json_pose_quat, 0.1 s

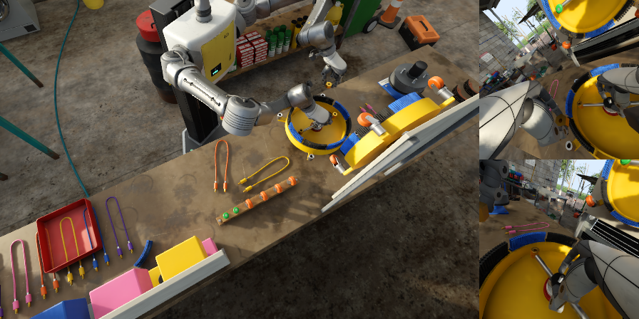R 646 88 96, 0 29 -96, 100 9 2, 15, tips 16 29 123, 18 72 124, 7 48 68, -11 47 60. L 596 203 217, 0 0 -100, -99 -17 0, 10, tips 16 -32 134, 17 -68 135, 7 -48 68, -11 -47 60. Base. Camera 738 -670 1024, -26 36 -90, 80 60 0
{"right": {"position": [0.646, 0.088, 0.096], "rotation": [0.101, -0.667, -0.730, -0.109], "gripper": 0.015, "thumb": [0.016, 0.029, 0.123], "index": [0.018, 0.072, 0.124], "middle": [0.007, 0.048, 0.068], "ring": [-0.011, 0.047, 0.060]}, "left": {"position": [0.596, 0.203, 0.217], "rotation": [0.000, 0.765, -0.645, -0.002], "gripper": 0.010, "thumb": [0.016, -0.032, 0.134], "index": [0.017, -0.068, 0.135], "middle": [0.007, -0.048, 0.068], "ring": [-0.011, -0.047, 0.060]}, "base": [0.000, 0.000, 0.000]}

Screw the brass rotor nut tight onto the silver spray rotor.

{"right": {"gripper": 0.000, "thumb": [0.018, 0.036, 0.121], "index": [0.019, 0.066, 0.122], "middle": [0.007, 0.048, 0.069]}, "left": {"gripper": 0.000, "thumb": [0.019, -0.051, 0.128], "index": [0.019, -0.051, 0.129], "ring": [-0.011, -0.046, 0.060]}, "base": [0.000, 0.000, 0.001]}
